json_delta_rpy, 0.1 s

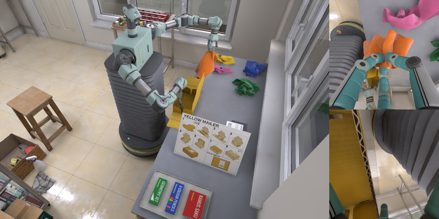R 333 -22 775, -26 8 -96, -81 52 26, 142, tips 0 -109 127, 96 55 129, -96 55 128. L 490 503 968, 0 -24 -97, 87 49 -12, 4, tips 0 11 146, 4 -5 149, -11 -8 145. Base. Camera 752 -1170 2036, -27 61 -75, 93 37 -3

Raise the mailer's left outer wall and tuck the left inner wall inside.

{"left": {"position": {"x": 0.3, "y": 2.1, "z": 1.6}, "grip": 0.24}}
